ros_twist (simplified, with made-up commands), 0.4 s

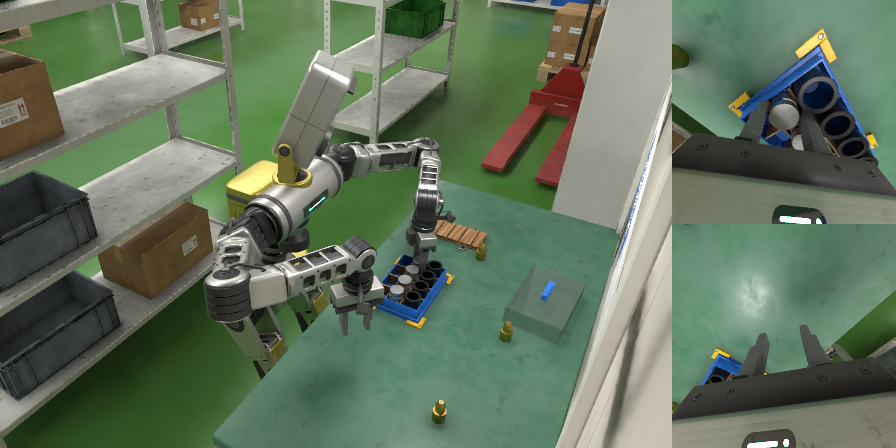R 341 -200 142, 0 0 -100, -65 -76 0, 44. L 335 204 56, 0 0 -100, 63 -77 0, 44. Base. Camera 758 -1018 1059, -41 71 -57, 86 51 1

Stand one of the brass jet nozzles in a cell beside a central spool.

right_twist: {linear: {x: 0.000, y: 0.000, z: 0.000}, angular: {x: 0.00, y: 0.00, z: 0.00}}
right_gripper: {position: 0.044}
left_twist: {linear: {x: 0.081, y: -0.031, z: 0.116}, angular: {x: 0.02, y: -0.02, z: -0.13}}
left_gripper: {position: 0.044}
cmd_vel: {linear: {x: 0.000, y: 0.000}, angular: {z: 0.000}}
